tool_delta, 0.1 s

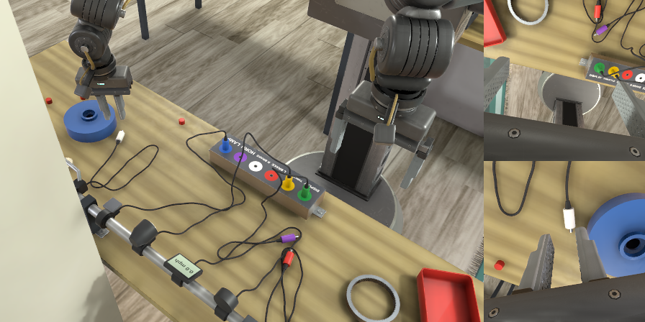R -268 735 808, 7 100 -1, -100 7 0, 24. L 224 518 479, 0 100 0, -81 0 58, 110. Base. Camera 826, 3 74 67, 100 -4 0

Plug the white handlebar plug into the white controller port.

R501501528494490509500 L500500500500500500500 B500500500
